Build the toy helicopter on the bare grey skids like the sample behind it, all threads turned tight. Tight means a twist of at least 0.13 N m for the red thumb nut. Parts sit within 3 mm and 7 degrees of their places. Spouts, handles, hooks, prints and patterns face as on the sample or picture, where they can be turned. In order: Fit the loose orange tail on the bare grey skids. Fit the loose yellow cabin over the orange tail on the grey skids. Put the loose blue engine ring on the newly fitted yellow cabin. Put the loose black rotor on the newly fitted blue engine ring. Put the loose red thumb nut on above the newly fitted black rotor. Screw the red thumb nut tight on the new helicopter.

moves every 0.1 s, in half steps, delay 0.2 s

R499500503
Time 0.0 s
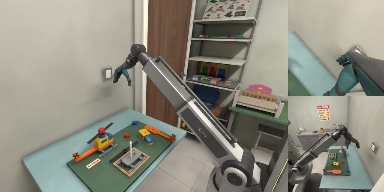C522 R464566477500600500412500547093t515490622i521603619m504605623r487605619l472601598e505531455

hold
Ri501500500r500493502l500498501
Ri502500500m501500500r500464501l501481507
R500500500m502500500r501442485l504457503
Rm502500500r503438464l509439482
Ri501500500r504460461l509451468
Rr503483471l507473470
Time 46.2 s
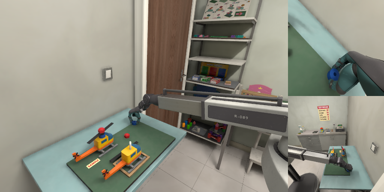C522 R482642485500600500412500548029t515523622i524566623m507568623r492530575l483531566e526588458

R499458449500504500500m500489496r500499496l501499496
R502440425500504500500i498489498r500499496l501500497
R501424404500506500500t502522493i498489497m500488495r500499496l500500497
R500416396500506500500r500499496
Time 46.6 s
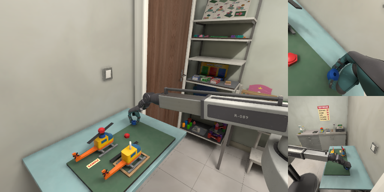C522 R482634475500600500413500550029t515523622i524566623m506567623r492529570l484530561e527580448

R501414394499506498500m499488496r500499496l500501498
R501416392499506498500
R499422392497506499500r500500497l500501499
R500436390498506501500
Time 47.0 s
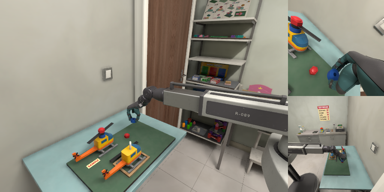C522 R483616452500600501416500554028t515523622i524566623m506567623r492528566l483531557e528565426

R501458392498506501500
R499476392499506498500r500501498
R500490394499506498500
R500498396498506501500
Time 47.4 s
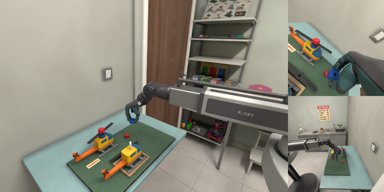C522 R483606428501600501419500558028t515523622i524566623m506567623r492528565l483531557e530556404

R501502394498506501500
R501506400497506499500
R500508415497506499500
R499510441
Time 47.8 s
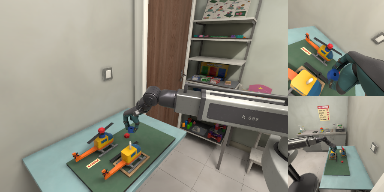C522 R484606406501600501421500562028t515523622i524566623m506567623r492529564l483531557e531556384

R499508466
R500506487
hold
hold
